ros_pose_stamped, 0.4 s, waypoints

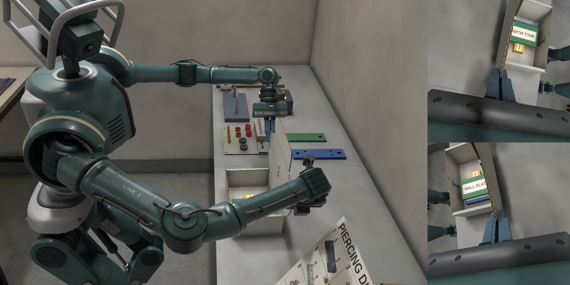R 584 -164 161, -3 58 -81, 100 -1 -4, 3. L 584 165 162, -2 -59 -81, -100 0 3, 3. Base. Camera 335 -964 889, 4 84 -55, 100 -5 0
right_pose: {position: {x: 0.5840, y: -0.1645, z: 0.1607}, orientation: {x: -0.680, y: -0.665, z: -0.203, w: 0.231}}
right_gripper: {position: 0.0027}
left_pose: {position: {x: 0.5836, y: 0.1647, z: 0.1623}, orientation: {x: 0.675, y: -0.670, z: 0.209, w: 0.229}}
left_gripper: {position: 0.0025}
base: {forward: 0.0000, left: 0.0000, turn_left: 0.000}

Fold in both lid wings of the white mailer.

right_pose: {position: {x: 0.5811, y: -0.1644, z: 0.1597}, orientation: {x: -0.692, y: -0.653, z: -0.208, w: 0.226}}
right_gripper: {position: 0.0000}
left_pose: {position: {x: 0.5808, y: 0.1648, z: 0.1613}, orientation: {x: 0.690, y: -0.655, z: 0.214, w: 0.224}}
left_gripper: {position: 0.0003}
base: {forward: 0.0002, left: 0.0000, turn_left: 0.000}
